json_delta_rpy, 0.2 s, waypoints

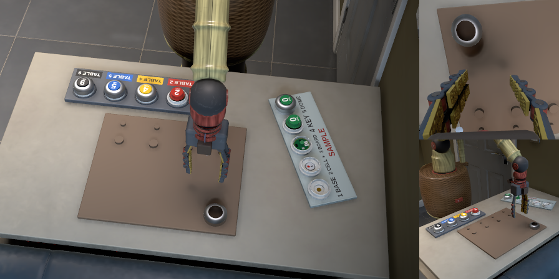R 725 100 88, -1 -1 -100, 3 -100 1, 69. Base. Camera 1612 243 1426, -59 -9 -80, -18 98 2

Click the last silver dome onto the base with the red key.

{"arm": {"position": {"x": 47.4, "y": 22.4, "z": -1.8}, "rotation": {"roll": 0.3, "pitch": -0.7, "yaw": 0.0}}, "base": {"forward": 0.2, "left": 0.0, "turn_left": 0.0}}
